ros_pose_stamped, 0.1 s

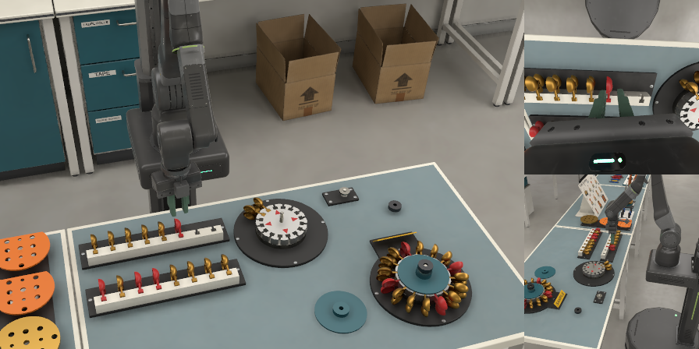R 415 -64 82, 0 1 -100, -15 99 1, 21. Base. Camera 1700 -256 1313, -72 23 -65, 27 96 3
pose: {position: {x: 0.4146, y: -0.0640, z: 0.0824}, orientation: {x: -0.074, y: 0.997, z: 0.005, w: 0.001}}
gripper: {position: 0.0205}
base: {forward: 0.0000, left: 0.0000, turn_left: 0.000}

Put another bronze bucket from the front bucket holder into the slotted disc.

pose: {position: {x: 0.4164, y: -0.1047, z: 0.0679}, orientation: {x: -0.017, y: 1.000, z: 0.001, w: 0.001}}
